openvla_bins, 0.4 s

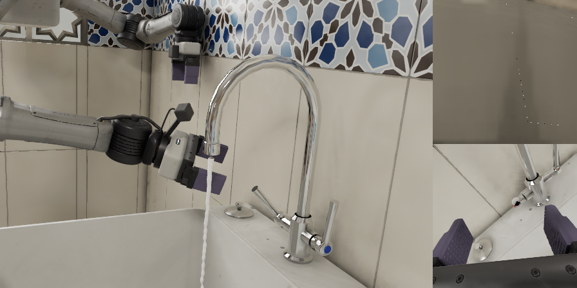R 4 44 798, 95 30 11, -6 50 -87, 94. L -95 -195 1260, -7 97 22, 43 23 -87, 94. Camera 1220, 7 -97 -22

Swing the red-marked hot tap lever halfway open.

110 115 131 128 128 128 255 128 128 128 128 128 128 255
